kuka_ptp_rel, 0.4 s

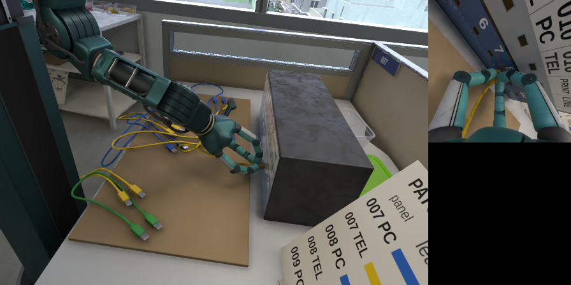R joints 21 -5 82 47 -67 9, 487 -39 55, 83 -3 -56, 24 -88 41, 5, tips 0 -15 150, 3 2 146, -11 6 150. Torso joints 762. Base. Camera 395 -535 442, -2 82 -57, 100 7 7

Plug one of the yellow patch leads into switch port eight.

PTP_REL {A1 -0.13, A2 0.48, A3 -0.50, A4 -0.03, A5 0.08, A6 0.10}
GRIP(22.2)
SET_index({index_x 0.1, index_y -0.1, index_z -1.2})
